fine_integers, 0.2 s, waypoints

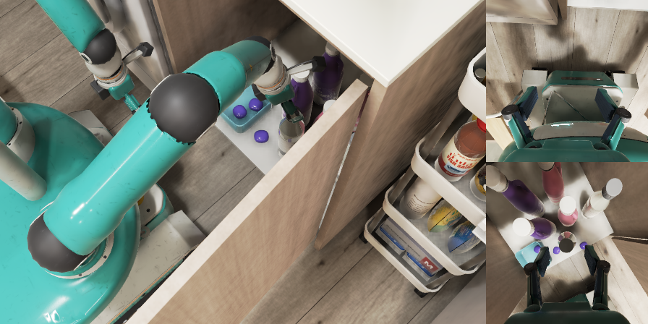R 586 -213 377, 30 -16 -94, -47 -88 0, 62. L 328 62 337, 0 0 -100, 0 -100 0, 96. Camera 158 -579 1432, 23 30 -93, 74 -68 -4
58598,-21329,37661,29242,-7299,5134,6207,32802,6177,33700,31404,-9,-8,9600

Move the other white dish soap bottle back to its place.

58656,-21422,36720,29241,-7300,5137,6207,32802,6176,33703,31403,-9,2,9600
